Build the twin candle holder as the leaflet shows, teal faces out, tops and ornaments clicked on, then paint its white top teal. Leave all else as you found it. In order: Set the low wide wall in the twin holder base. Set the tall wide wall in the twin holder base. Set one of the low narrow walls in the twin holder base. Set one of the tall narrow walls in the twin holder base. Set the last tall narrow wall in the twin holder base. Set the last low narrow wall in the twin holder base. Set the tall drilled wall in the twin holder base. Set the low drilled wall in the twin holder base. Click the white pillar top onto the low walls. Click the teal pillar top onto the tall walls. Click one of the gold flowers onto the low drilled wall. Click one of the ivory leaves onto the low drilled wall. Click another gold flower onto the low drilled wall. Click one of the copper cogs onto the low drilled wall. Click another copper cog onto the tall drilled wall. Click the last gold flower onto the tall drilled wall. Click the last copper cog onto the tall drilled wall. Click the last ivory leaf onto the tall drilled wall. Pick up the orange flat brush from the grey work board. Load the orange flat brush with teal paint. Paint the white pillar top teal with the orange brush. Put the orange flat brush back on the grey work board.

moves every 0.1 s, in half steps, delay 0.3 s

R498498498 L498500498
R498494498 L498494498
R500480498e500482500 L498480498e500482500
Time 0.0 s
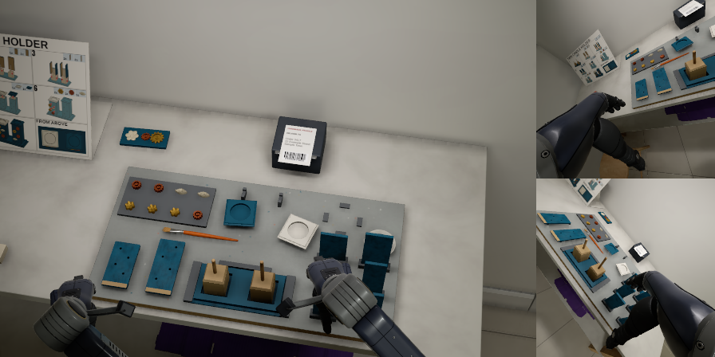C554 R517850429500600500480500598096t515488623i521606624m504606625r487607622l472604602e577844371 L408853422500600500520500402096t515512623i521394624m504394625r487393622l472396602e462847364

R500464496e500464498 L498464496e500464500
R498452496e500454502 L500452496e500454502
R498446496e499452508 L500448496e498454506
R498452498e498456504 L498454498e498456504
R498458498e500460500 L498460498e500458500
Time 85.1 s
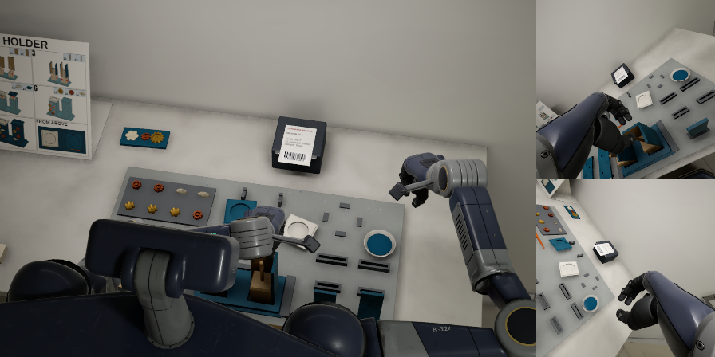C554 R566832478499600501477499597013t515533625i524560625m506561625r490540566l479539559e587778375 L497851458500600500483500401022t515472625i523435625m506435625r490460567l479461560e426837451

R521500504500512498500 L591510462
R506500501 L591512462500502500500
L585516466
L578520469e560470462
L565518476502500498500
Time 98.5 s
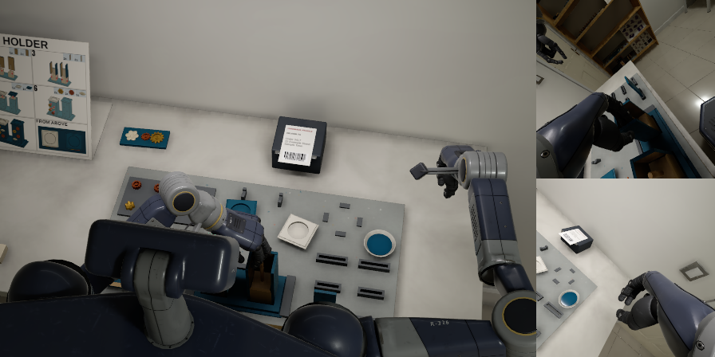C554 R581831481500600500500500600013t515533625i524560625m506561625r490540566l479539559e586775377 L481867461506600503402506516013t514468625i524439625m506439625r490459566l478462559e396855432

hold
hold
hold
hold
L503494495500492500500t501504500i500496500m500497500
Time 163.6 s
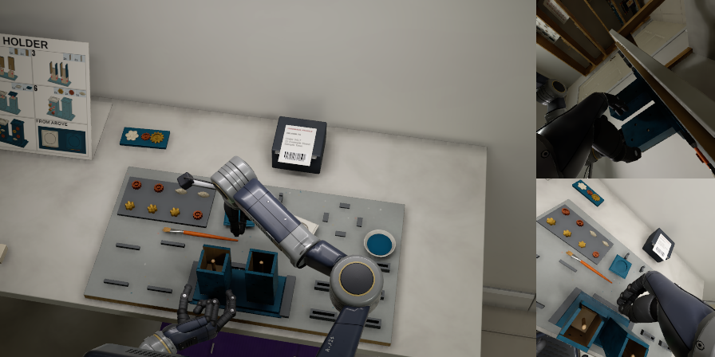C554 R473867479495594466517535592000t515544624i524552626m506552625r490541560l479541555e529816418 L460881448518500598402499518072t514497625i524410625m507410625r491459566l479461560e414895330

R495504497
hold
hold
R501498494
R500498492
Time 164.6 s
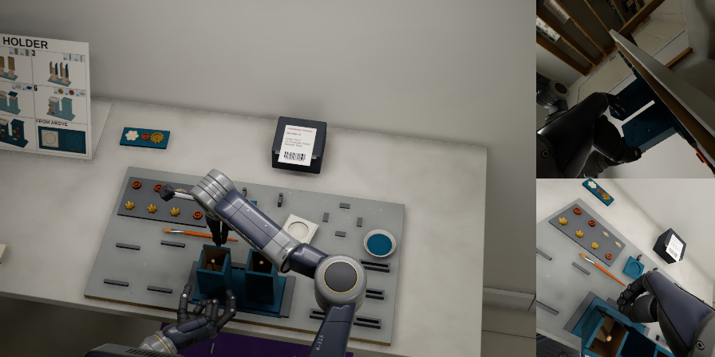C554 R465874478495594466517534592000t515544624i524552626m506552625r490541560l479541555e525820419 L460881448518500598402499518072t514497625i524410625m507410625r491459566l479461560e414895330

R499498492
hold
hold
R500498500
R500500502
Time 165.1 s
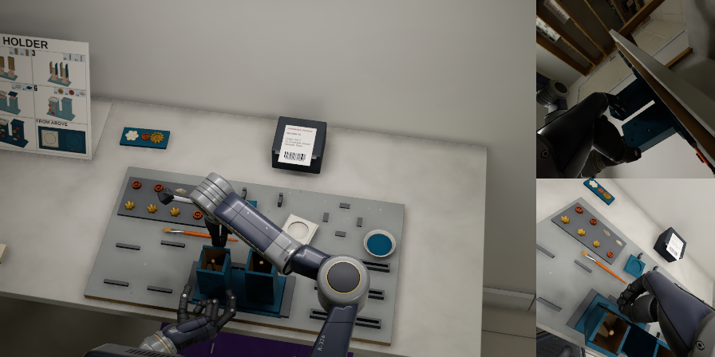C554 R465874476495594466517534592000t515544624i524552626m506552625r490541560l479541555e526819419 L460881448518500598402499518072t514497625i524410625m507410625r491459566l479461560e414895330

R501500508
R503496514
R503482518
R503468518
R503462516
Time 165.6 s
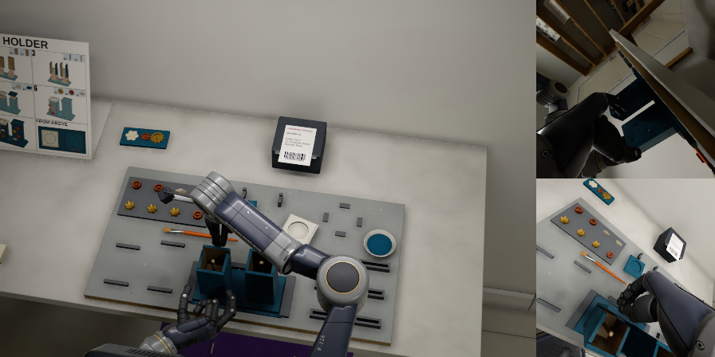C554 R465874477495594466517534592000t515544624i524552626m506552625r490541560l479541555e525820419 L460881448518500598402499518072t514497625i524410625m507410625r491459566l479461560e414895330

R502464510e487480498
R501478504
hold
hold
hold
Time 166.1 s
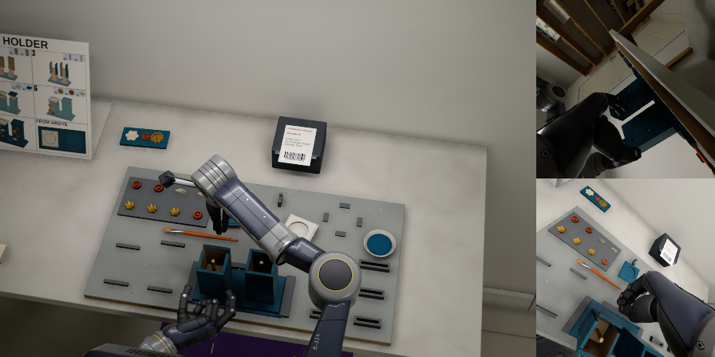C554 R466867481494594466517534592000t515544624i524552626m506552625r490541560l479541555e521816420 L460881448518500598402499518072t514497625i524410625m507410625r491459566l479461560e414895330

R499516492
R497532486
R499536484
R499530484
R497518486
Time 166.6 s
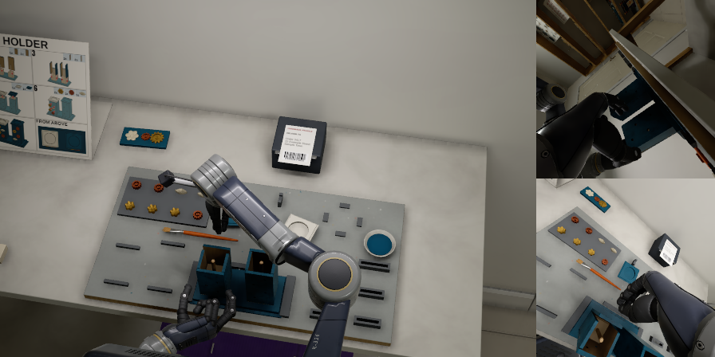C554 R465869481495594466517534592000t515544624i524552626m506552625r490541560l479541555e522816420 L460881448518500598402499518072t514497625i524410625m507410625r491459566l479461560e414895330

R498506490
R499500492
R500500492
R500498490
R498498490
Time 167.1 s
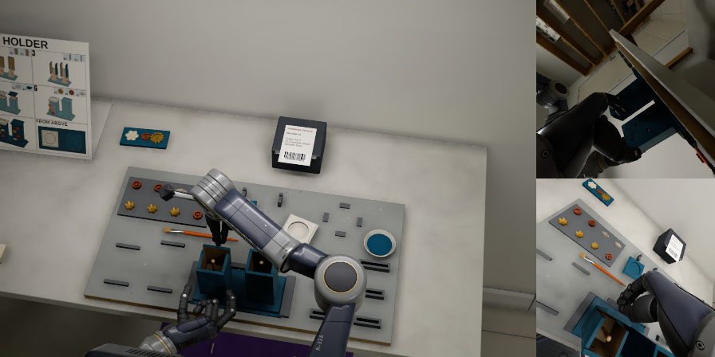C554 R465874478495594466517534592000t515544624i524552626m506552625r490541560l479541555e524820420 L460881448518500598402499518072t514497625i524410625m507410625r491459566l479461560e414895330

R498498490
R498498490
R498498490
R498500490
hold
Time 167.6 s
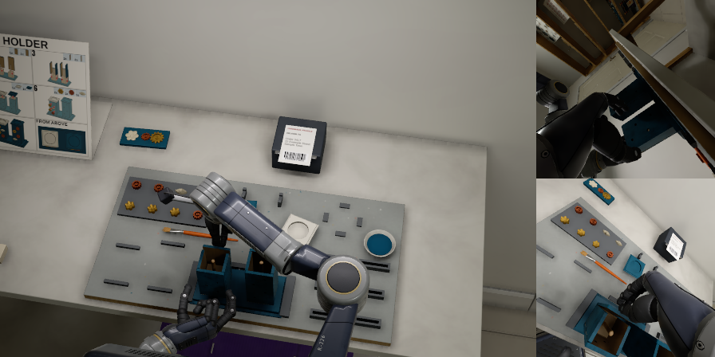C554 R465874476495594466517534592000t515544624i524552626m506552625r490541560l479541555e525820419 L460881448518500598402499518072t514497625i524410625m507410625r491459566l479461560e414895330

hold
hold
R500498500
R500498502
R501496506
R502492510e490490502
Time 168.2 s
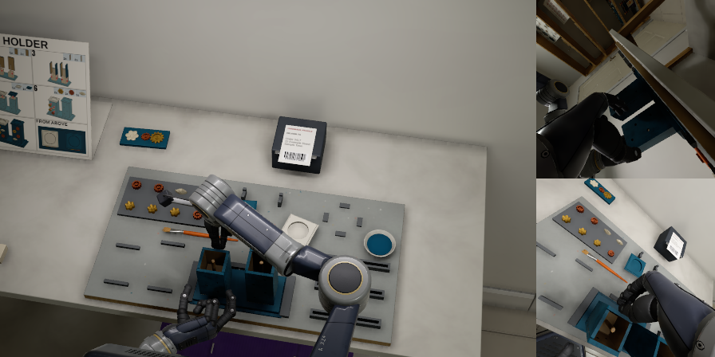C554 R465875475495594466517534592000t515544624i524552626m506552625r490541560l479541555e526820419 L460881448518500598402499518072t514497625i524410625m507410625r491459566l479461560e414895330

R503484514
R501476516
R502470510
R500466502
R500476498
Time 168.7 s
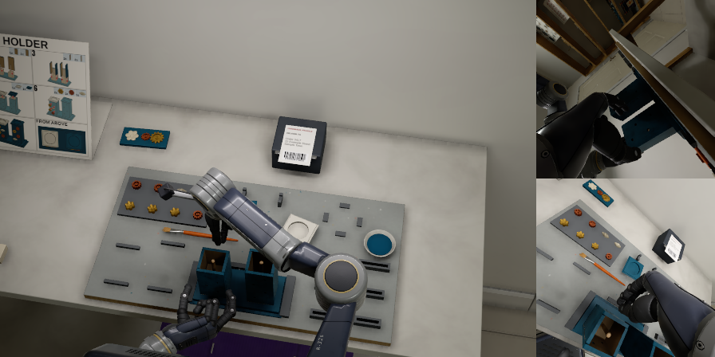C554 R465872478495594466517534592000t515544624i524552626m506552625r490541560l479541555e525818419 L460881448518500598402499518072t514497625i524410625m507410625r491459566l479461560e414895330

hold
hold
hold
Le491504504
Le471508509
Le459510512
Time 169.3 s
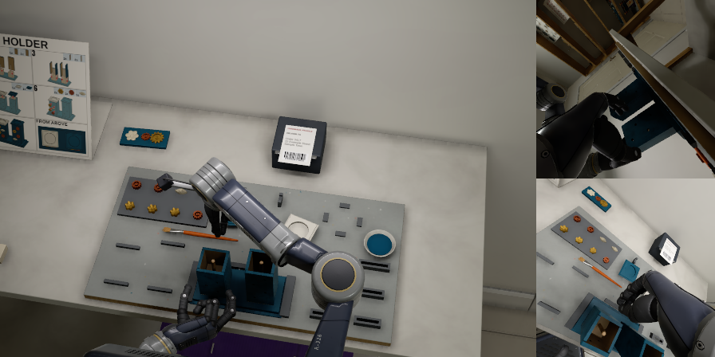C554 R465867479495594466517534592000t515544624i524552626m506552625r490541560l479541555e523816419 L460881448518500598402499518072t514497625i524410625m507410625r491459566l479461560e414895330

Le460508514
Le462508513
Le464508515
Le464506515
Le466504515
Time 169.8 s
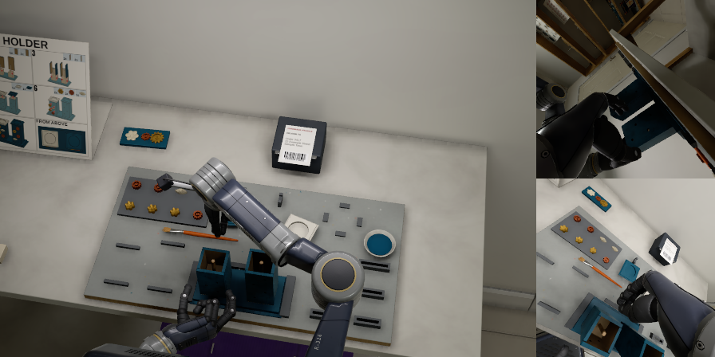C554 R465867479495594466517534592000t515544624i524552626m506552625r490541560l479541555e523816419 L460881448518500598402499518072t514497625i524410625m507410625r491459566l479461560e406897332

Le468504514
Le470504516
Le472502515
Le472502515
R511496502502502500500t501500500i500501500m500501500l500500501 L496498499498498498500t501494500i500508500m499508500e476500511
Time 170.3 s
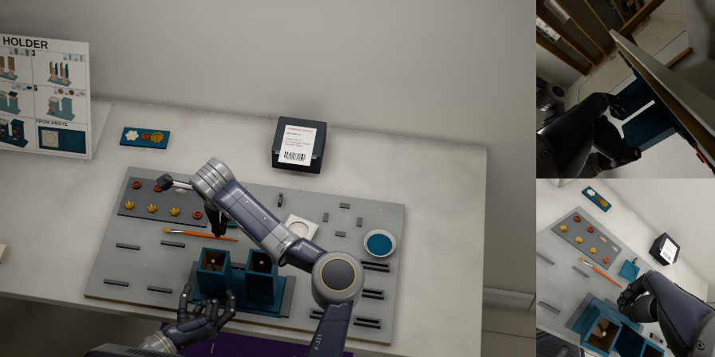C554 R465867479495594466517534592000t515544624i524552626m506552625r490541560l479541555e523816419 L460881448518500598402499518072t514497625i524410625m507410625r491459566l479461560e397898335

R530492509506506499500t500483503i502517503m501517503r500500502l500500502 L489498498493492495500t501489500i500512500m499512500e488498500
R552496519511510496500t500462502i502535502m501537502r500501503l500499504 L481498497486486490500i500512500m500512500
R574510527515512495500t500456500i501538500m500540500r500500504 L475496497479482486500t500490500i500512500m500512500
R585522531517514495500i498527497m499528497r500500502l500499503e550506484 L471496497477480484500t500490500i500505500m500505500
R589532532519516494500i498514497r500500502e548508485 L467496500474478482500i500505500m500505500
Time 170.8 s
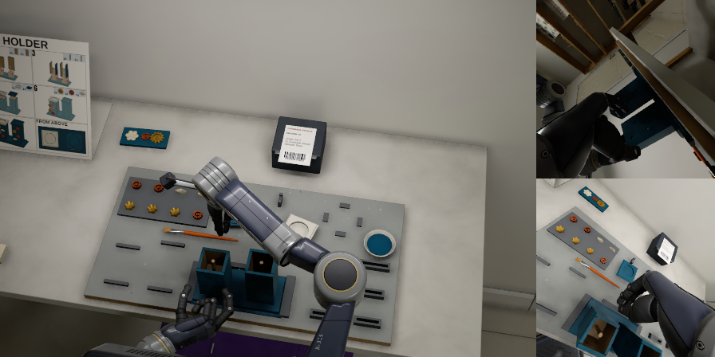C554 R468866480494595468519532593000t515541625i524556626m506556626r490541561l478541555e525815419 L459881448516502599401501516060t515492625i524417625m506417625r491459566l479461560e390898338

R588538532519516492500r500499502e542514486 L466496504474478482500t500492498i499506499m500505498l500500499
R583544531517516493500t500498499e536520487 L467496508474478482500t500499500i500502500m500502500l501500500
R577546530517514495500e532520488 L467496510474478482500t500489498i499505499m500505499l500500499
R570548527517512495500 L466496515476478482500t502476493i499511497m500511497r499500497l500500498
R557544520515512495500 L467496518476478480500t500502500i500498500m500498500r499500500l500500501
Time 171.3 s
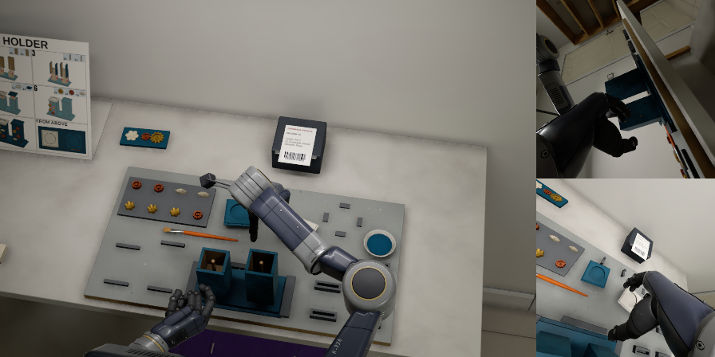C554 R490873490497599484533516593084t515497625i524596625m506597625r490541565l478539559e538817415 L450881449499523597402517495034t515478624i524429625m506429625r491459566l479461560e399896331

R535538512511510496500 L470496522474478480500r500500501l500500501
R517526505507506497500 L470496526474480482500i501492502
L473498530474480482500m500497501
R500500498 L476498533474478482500
L476498535474476482500
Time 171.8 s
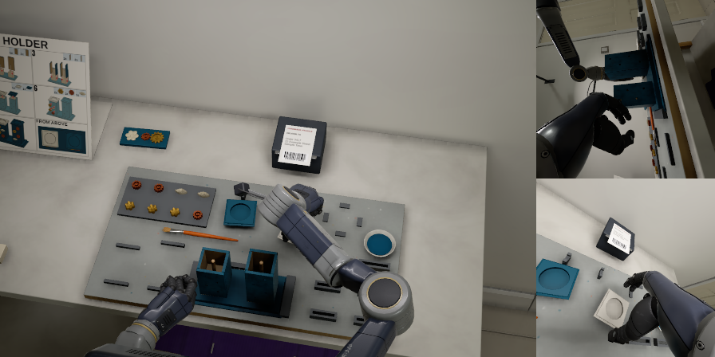C554 R507886497500600498544502590086t515496624i524597625m506597625r490540566l478539559e544823412 L441881453485547587410529469025t516472623i523431625m506431624r490460565l479461559e409899336

L479498539474478482500
L483498542476478480500
L486500545476478480500
L488500547474478482500
L491500549474478482500
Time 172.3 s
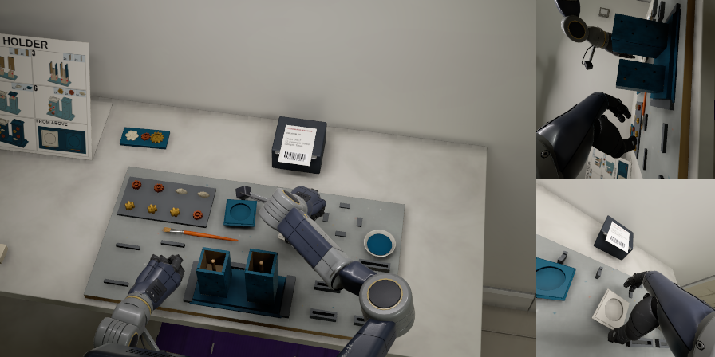C554 R508887498501600500545500589086t515496624i524597625m506597625r490540566l478539559e545824412 L434882462478569569424532444034t515478624i524429625m506428625r490459566l478461560e402905362

L493500550474478482500
L494500552474478482500
L496502556476478482500
L501504559476478482500
L503504560476480482500
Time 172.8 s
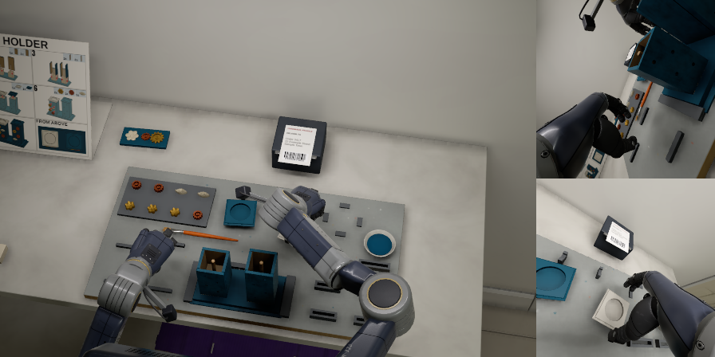C554 R508887498501600500545500589086t515496624i524597625m506597625r490540566l478539559e545824412 L431883475479587545444527422034t515478624i524429625m506428625r490459566l478461560e392900390

L504504564476480482500
L507508570476478482500
L512512575476478482500
L517516580479480484500
L518518572483484487500
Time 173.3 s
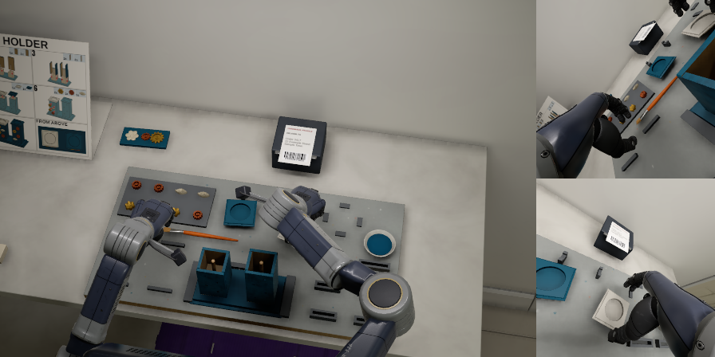C554 R508887498501600500545500589086t515496624i524597625m506597625r490540566l478539559e545824412 L431885492489597520465515407034t515478624i524429625m506428625r490459566l478461560e393889410

L516516554492490491500
L512510530497496496500
L504504511
hold
R500500498
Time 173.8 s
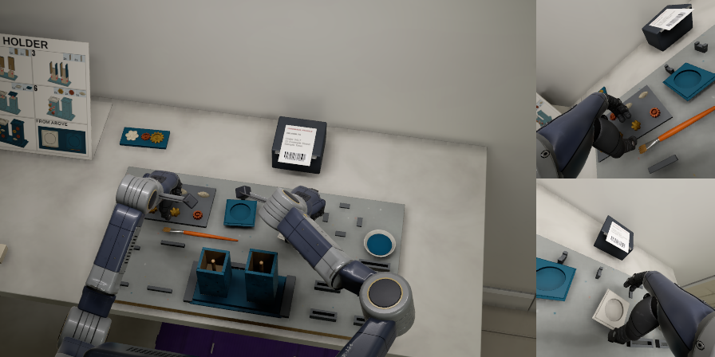C554 R508887498501600500545500589086t515496624i524597625m506597625r490540566l478539559e545824412 L436889510501600500482500402034t515478624i524429625m506428625r490459566l478461560e400877424

L500500498
hold
hold
L502498498
hold
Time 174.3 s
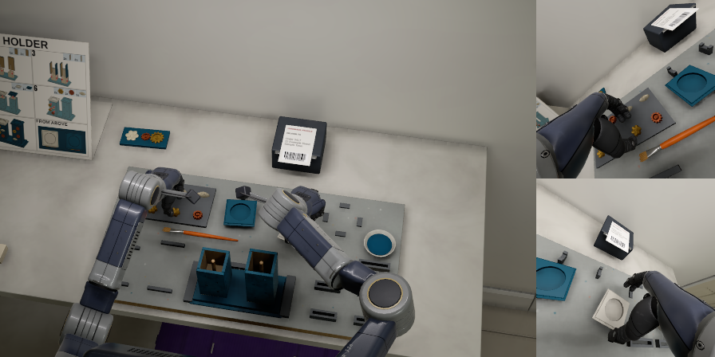C554 R508887498501600500545500589086t515496624i524597625m506597625r490540566l478539559e545824412 L436890512501600500482500402034t515478624i524429625m506428625r490459566l478461560e400876425

L502498498
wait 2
R500510498
R500524498
R500532498
R502530498e498514500
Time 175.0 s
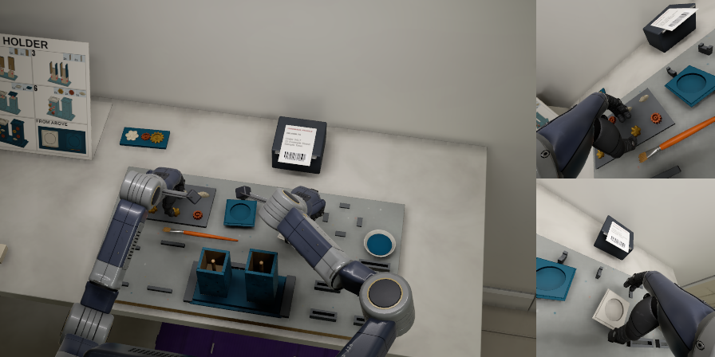C554 R508887498501600500545500589086t515496624i524597625m506597625r490540566l478539559e545824412 L437890512501600500482500402034t515478624i524429625m506428625r490459566l478461560e400876425

R501528496e498510500
R499520496
R500510498
R500502498
hold
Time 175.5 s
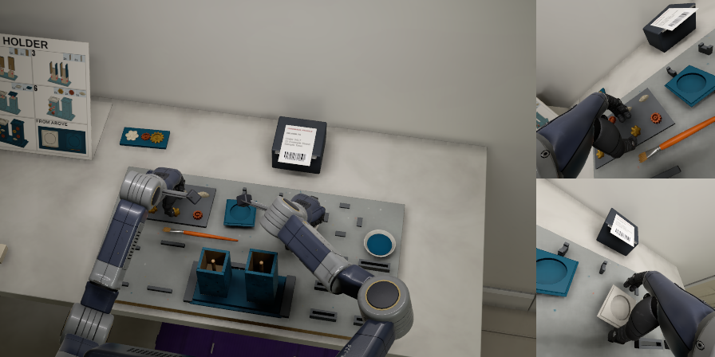C554 R508895498501600500545500589086t515496624i524597625m506597625r490540566l478539559e545828412 L437890512501600500482500402034t515478624i524429625m506428625r490459566l478461560e400876425

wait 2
Rt500506500i500494500m500495500
hold
Rt500506500i500494500m500495500
Rt500505500i500494500m500495500
Rt500505500i500494500m500495500
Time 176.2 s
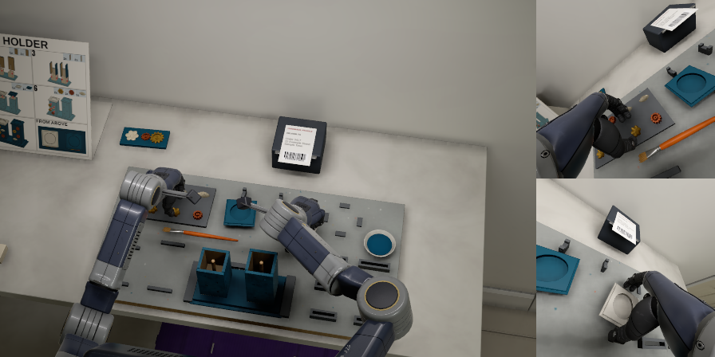C554 R508897497501600500545500589084t515498624i524596625m506596625r490540566l478539559e544828412 L437890512501600500482500402034t515478624i524429625m506428625r490459566l478461560e400876425

Rt500505500i500494500m500495500
Rt500501500i500500501m500495500
Rt500508501i499496501m500497500r500500499
Rt500517500i499492500m500494499r500500497l501500497
Rt501524499i499489499m500492499
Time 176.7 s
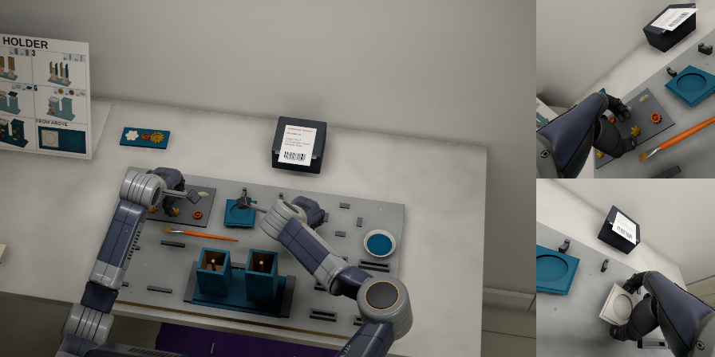C554 R508897498501600500545500589069t515504624i524588625m506588625r490540566l478539559e544828412 L437890512501600500482500402034t515478624i524429625m506428625r490459566l478461560e400876425

Rm500491498r500500497
Rm500491499r500500497l501501498
Ri499489500r500500497l501501498
Rr500500497l500500498
Rr500500497l500500498
Rl501498500
